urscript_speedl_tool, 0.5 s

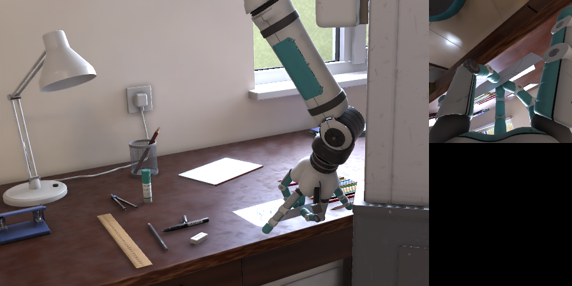R 170 459 1134, -26 84 48, -40 -55 73, 8, tips 0 -16 133, 113 -36 129, 7 8 133, -6 8 133, -113 -36 129. Camera 504, -1 26 97, 100 4 0

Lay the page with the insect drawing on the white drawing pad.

speedl(in_tool([0.000, 0.049, -0.024, -0.06, 0.00, 0.00]), a=5)
rq_move(255)
set_thumb([0.000, 0.015, 0.000])
set_index([0.000, 0.000, 0.000])
set_middle([-0.009, -0.012, 0.003])
set_ring([0.008, -0.010, 0.003])
set_little([0.000, 0.000, 0.000])
